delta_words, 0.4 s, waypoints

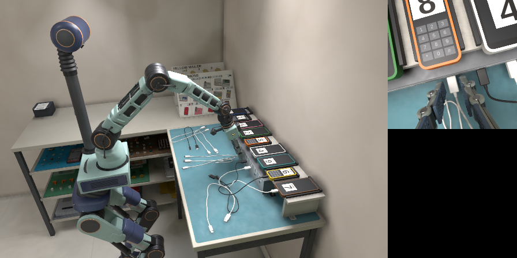R 202 808 1172, 34 94 7, 20 0 -98, 28. Base. Camera 871, -2 49 87, 100 4 0

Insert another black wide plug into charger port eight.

R left 9 up 20 near 6 ccw 1 B500500500
